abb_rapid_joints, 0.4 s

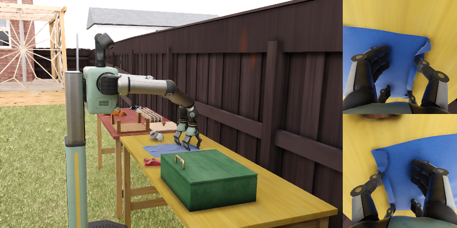R joints 89 0 -127 49 -60 22 -38, 649 -73 18, -1 0 -100, -100 -6 1, 60, tips 0 -44 144, 23 33 147, 0 33 147, -23 33 147. L joints 89 1 -125 51 -62 20 -30, 637 69 17, -2 0 -100, 100 7 -2, 57, tips 0 41 143, 23 -32 146, 0 -34 146, -23 -32 146. Torso joints 776. Base. Camera -209 -2018 634, 33 93 -18, 94 -34 1
T_ROB_R: MoveAbsJ [88.8,-0.4,-127.1,48.8,-59.8,22.4,-38.0], vmax, fine, tool0;
T_ROB_R: g_MoveTo 59.7;
T_ROB_R: Set_thumb [0.0,-44.1,144.1];
T_ROB_R: Set_index [23.0,33.1,146.7];
T_ROB_R: Set_middle [0.0,33.3,146.6];
T_ROB_R: Set_ring [-23.0,32.8,146.6];
T_ROB_L: MoveAbsJ [88.5,0.7,-124.5,51.3,-61.6,20.3,-30.3], vmax, fine, tool0;
T_ROB_L: g_MoveTo 57.5;
T_ROB_L: Set_thumb [0.0,41.5,143.4];
T_ROB_L: Set_index [23.0,-32.4,146.5];
T_ROB_L: Set_middle [0.0,-33.7,146.3];
T_ROB_L: Set_ring [-23.0,-31.8,146.3];
Set_torso [776.3];
Set_base [0.0,0.0,0.0];

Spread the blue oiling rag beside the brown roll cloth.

T_ROB_R: MoveAbsJ [88.2,-1.9,-128.1,45.6,-59.8,24.2,-39.1], vmax, fine, tool0;
T_ROB_R: g_MoveTo 67.6;
T_ROB_R: Set_thumb [0.0,-46.8,144.5];
T_ROB_R: Set_index [23.0,36.4,146.7];
T_ROB_R: Set_middle [0.0,36.3,146.6];
T_ROB_R: Set_ring [-23.0,36.4,146.6];
T_ROB_L: MoveAbsJ [88.0,-0.2,-125.4,48.8,-61.5,21.5,-31.3], vmax, fine, tool0;
T_ROB_L: g_MoveTo 71.1;
T_ROB_L: Set_thumb [0.0,51.2,144.0];
T_ROB_L: Set_index [23.0,-40.4,146.5];
T_ROB_L: Set_middle [0.0,-36.9,146.3];
T_ROB_L: Set_ring [-23.0,-41.1,146.3];
